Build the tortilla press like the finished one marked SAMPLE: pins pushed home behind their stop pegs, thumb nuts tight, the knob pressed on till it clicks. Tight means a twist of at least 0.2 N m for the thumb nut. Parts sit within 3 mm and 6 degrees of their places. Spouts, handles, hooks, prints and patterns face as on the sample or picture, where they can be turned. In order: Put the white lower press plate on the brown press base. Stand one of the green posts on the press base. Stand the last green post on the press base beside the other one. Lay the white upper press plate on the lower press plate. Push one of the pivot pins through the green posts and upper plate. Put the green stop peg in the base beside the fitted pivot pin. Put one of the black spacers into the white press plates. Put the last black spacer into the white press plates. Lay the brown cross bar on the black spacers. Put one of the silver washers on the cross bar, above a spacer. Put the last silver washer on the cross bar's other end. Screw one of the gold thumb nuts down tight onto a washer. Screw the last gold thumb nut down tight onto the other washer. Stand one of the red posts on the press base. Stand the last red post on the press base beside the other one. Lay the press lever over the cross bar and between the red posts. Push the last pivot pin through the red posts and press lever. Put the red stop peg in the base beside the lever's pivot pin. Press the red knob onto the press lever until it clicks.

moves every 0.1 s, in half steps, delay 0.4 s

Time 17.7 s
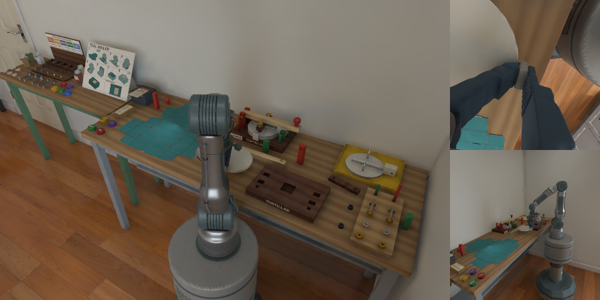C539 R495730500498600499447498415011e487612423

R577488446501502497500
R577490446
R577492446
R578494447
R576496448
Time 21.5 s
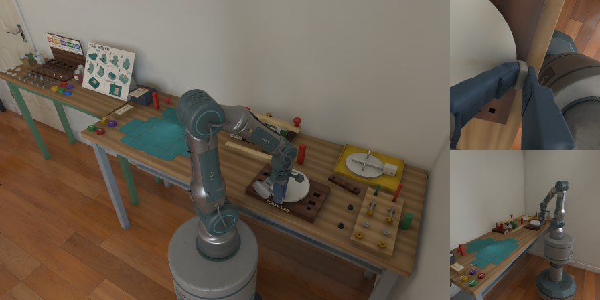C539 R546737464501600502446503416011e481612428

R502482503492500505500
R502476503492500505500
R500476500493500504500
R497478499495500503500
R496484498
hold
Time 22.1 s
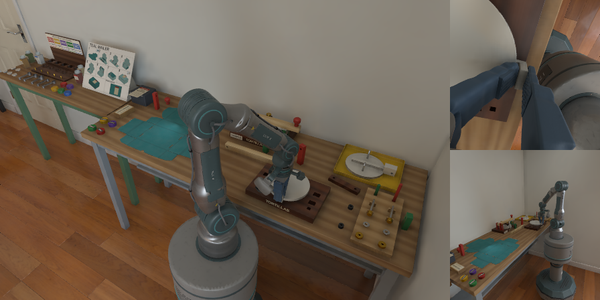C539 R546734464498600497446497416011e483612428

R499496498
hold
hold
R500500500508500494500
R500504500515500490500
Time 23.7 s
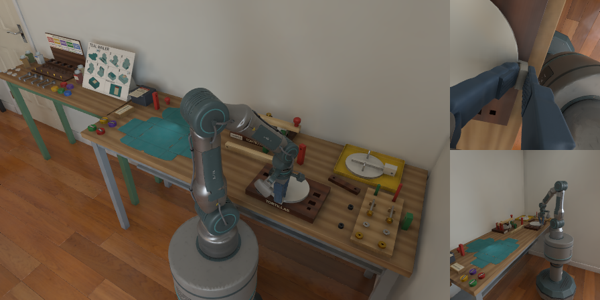C539 R547738464499600500446499416011e483612429

hold
hold
hold
R497498499500500500491
hold
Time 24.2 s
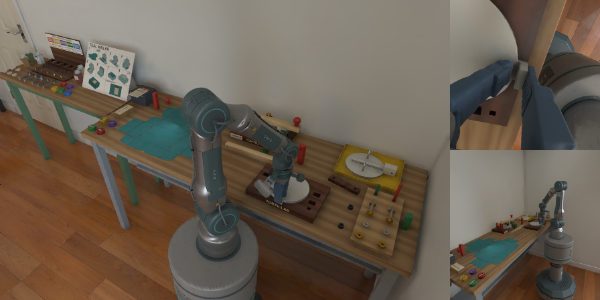C539 R547738464499600499446499416021e484612429

hold
hold
hold
R499500498500500500508
hold
R499498498
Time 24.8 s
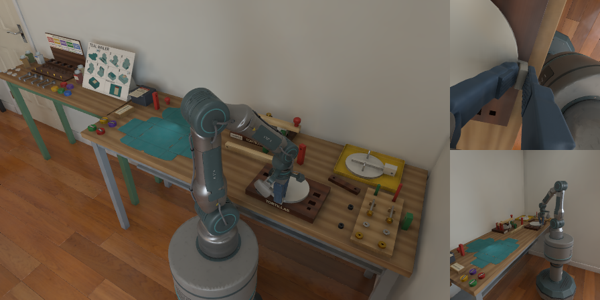C539 R546738464499600499446499416012e484612429

hold
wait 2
R497490499
R496476498
R497458502500502500500
R498444511500508500500
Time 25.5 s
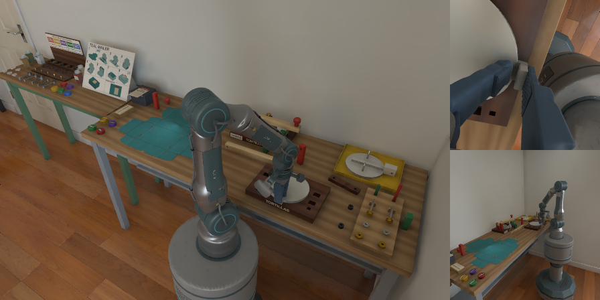C539 R547738464499600499446499416020e484612429

R497452535500520500517
R497474573502540499500
R499494604502554499500
R495500607501558501500
R493498608501558501500
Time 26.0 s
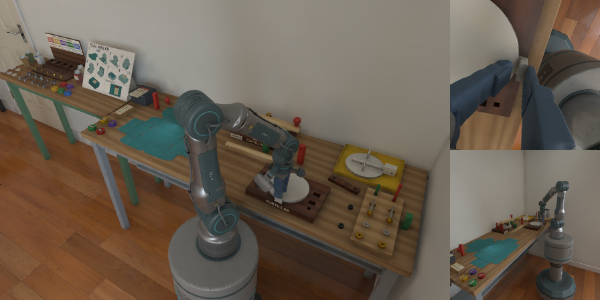C539 R546729466499600499442499418020e479612425

R493498607503560500500
R493498608503560499500
R491496607502560501500
R492496608502560501500
R492496608504560501500
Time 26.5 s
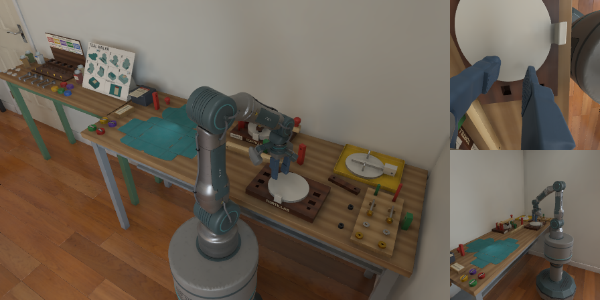C539 R545727492499600498410498456037e492612436

R492496608504560500500
R492496607502560500500
R492498607502560500500
R494500606502560499500
R495500602502556499500
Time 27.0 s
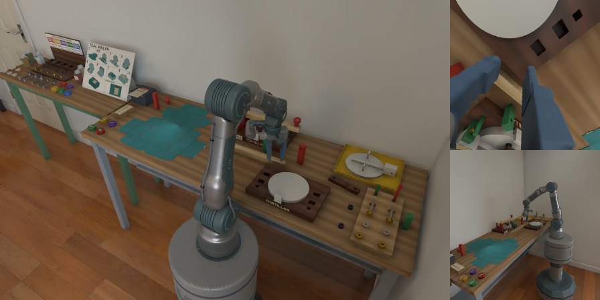C539 R543726522499600499401499511037e501615454

R494498595503552501500
R494504575503542500500
R497516545503528500500
R499516521503514500500
R500508506
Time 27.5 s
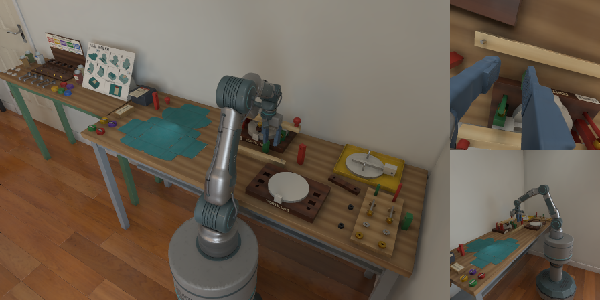C539 R542726548499600498418500558037e506621470

hold
hold
hold
hold
hold
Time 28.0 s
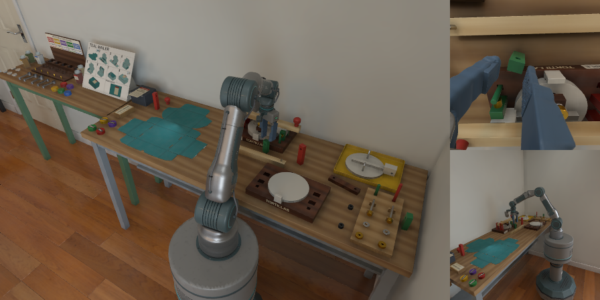C539 R541729560499600499434500575037e508626479

R501496496
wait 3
R497508495
R497520492500502500500
R497532495
R500536497
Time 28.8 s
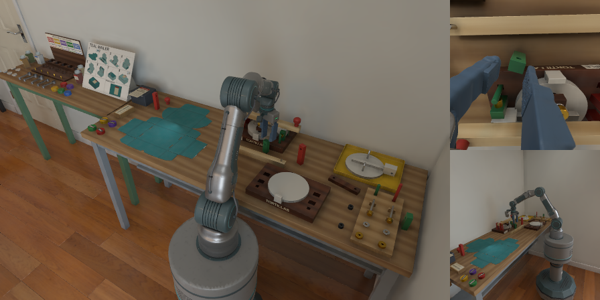C539 R541729559499600500434500575037e508626479

R501530496
R502518494
R502506494
hold
R501498498
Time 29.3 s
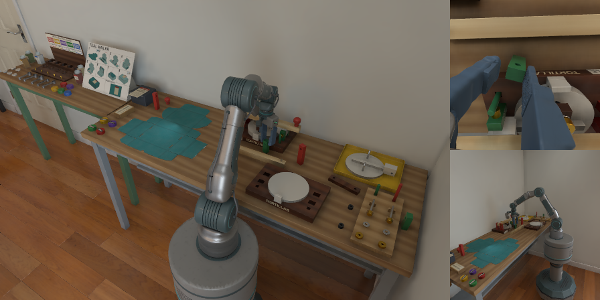C539 R541735559499600499434500575037e509627481

R500498500501500498463
hold
R498496496500500500500
hold
hold
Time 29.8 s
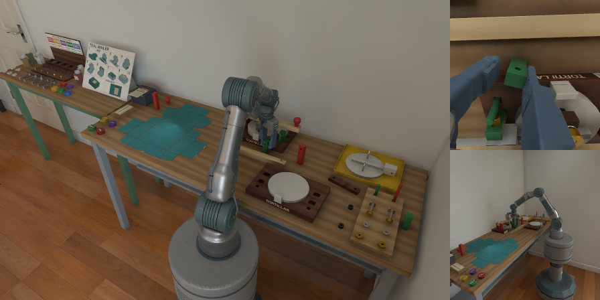C539 R541738558499600499434500575037e509628481

hold
R500482497
R504466493
R514456475500498500500
R524456454500496500500
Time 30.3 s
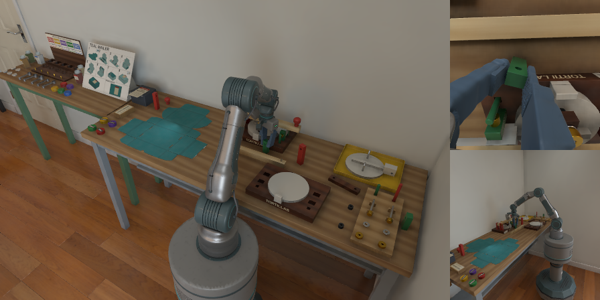C539 R541738558499600500434500575024e509628481

R534454434500494500500
R541456421500492500500
R543464415500492500500
R544474412499492499500
R547484411497492500500
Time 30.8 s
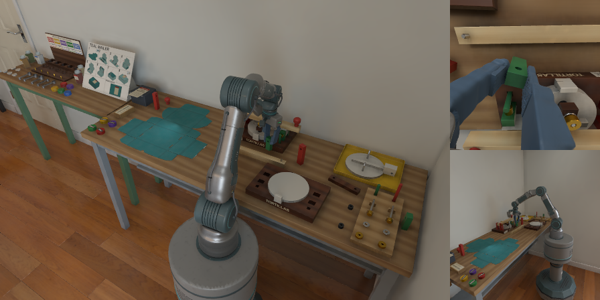C539 R546728549499600500432499573024e508623472

R548492409497492500500
R548494409499490499500
R546494409499490499500
R547494409499492499500
R546496410499492498500
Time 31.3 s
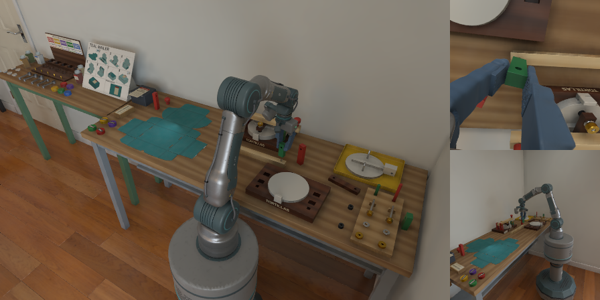C539 R559722526498600500427499568024e507617457

R547494410499492498500
R547494409497492500500
R547496409497490500500
R546502412499490498500
R542514419499492498500
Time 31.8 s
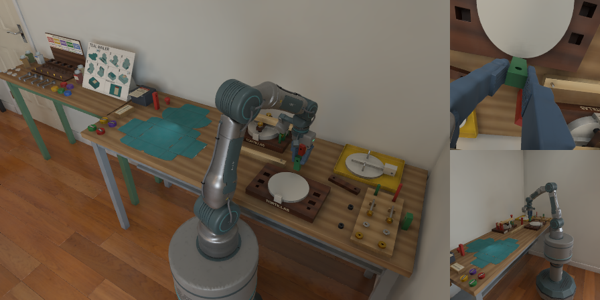C539 R571721502499600501421498562024e506615447

R538528429499494498500
R526534453
R510532476497498499500
R502518492
hold
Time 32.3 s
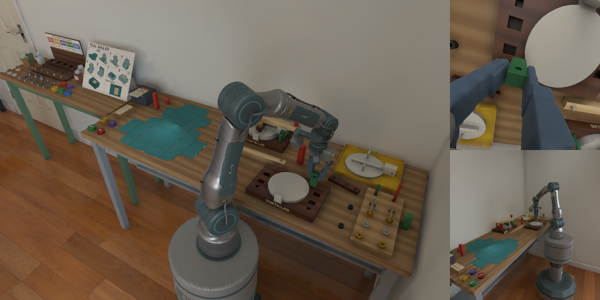C539 R583724480498600501417498555024e509615442

hold
hold
hold
R497500502
R495500503
hold
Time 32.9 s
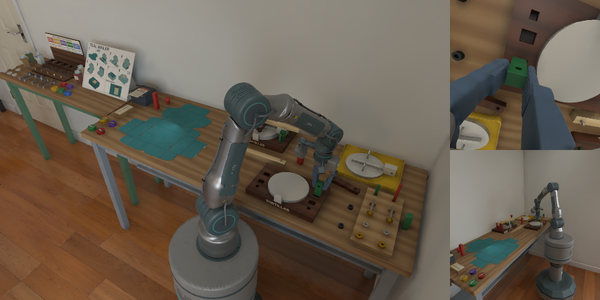C539 R585729476498600500416499555024e512615442

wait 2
R498502501502500499500
R498506504
R499510503
R498514501
R497518499
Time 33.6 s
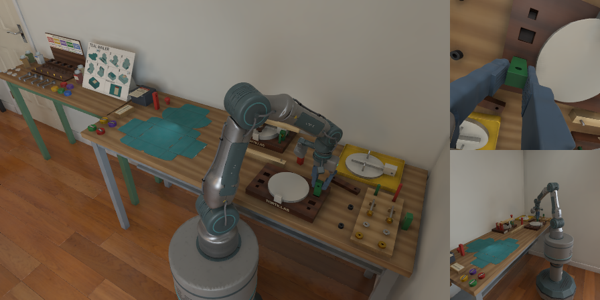C539 R585729477498600500416499555024e512615442

R497522499
R497526499501500502500
R500528500
R500528500
R497526499
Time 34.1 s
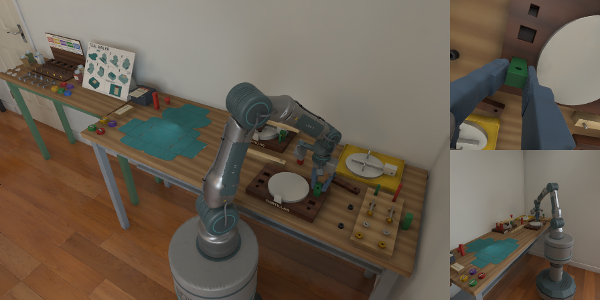C539 R585733478499600501416499555024e514616443

R497520499
hold
hold
R497508499500500500510
R497502499
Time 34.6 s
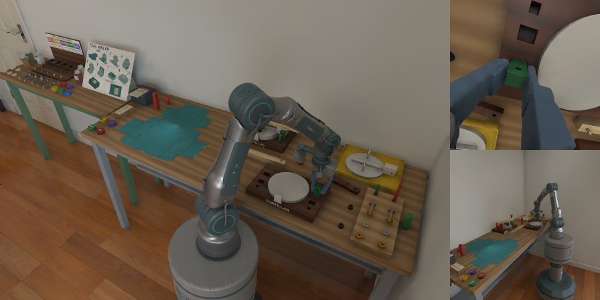C539 R585736478499600501416499555024e516617444

R497500499
hold
R496494498
R497494499502500499491
hold
hold
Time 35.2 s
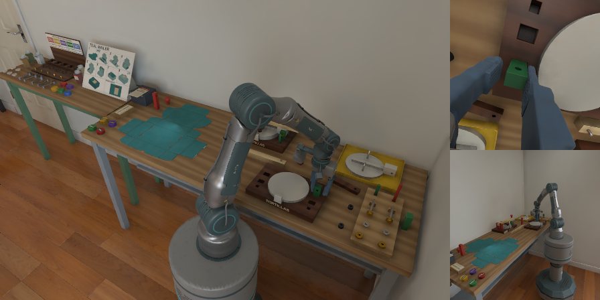C539 R585737478499600501416499555034e516617444

hold
hold
R497498499500500500508
hold
hold
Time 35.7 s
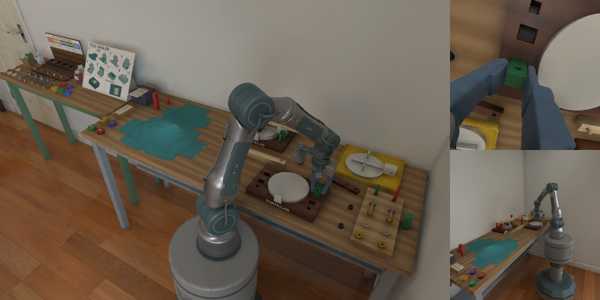C539 R585736478500600501416499555026e515616444

hold
R497490499
R496478501
R496460501
R497444499
R514444493499508498503
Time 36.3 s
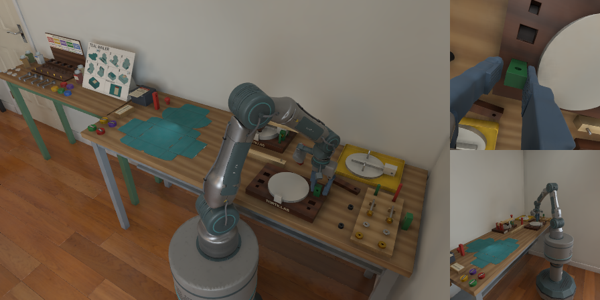C539 R585736478499600501416499555034e515616444

R542462480498522501500
R569482470498536501500
R585496463500542500500
R589500458500544500500
R589502458500546500500
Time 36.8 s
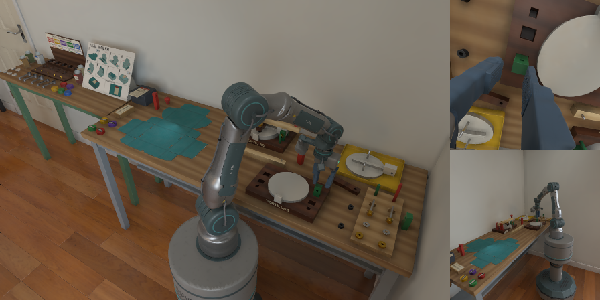C539 R589724476500600501421499561037e512615442

R589502458498546499500
R591502459499546497500
R590502459499546497500
R589502459499546497500
R589500459499546497500
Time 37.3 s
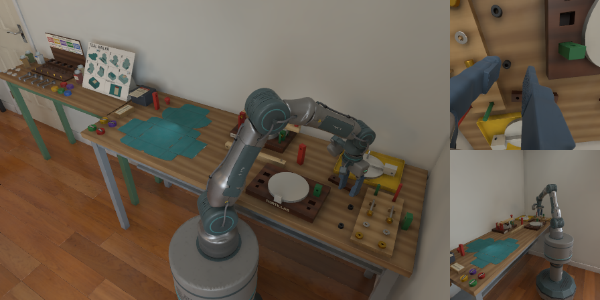C539 R611724466498600501449498586037e526620442

R589500461500546498500
R588500460500546498500
R590498458500544498500
R586498460500542498500
R578498464498540500500
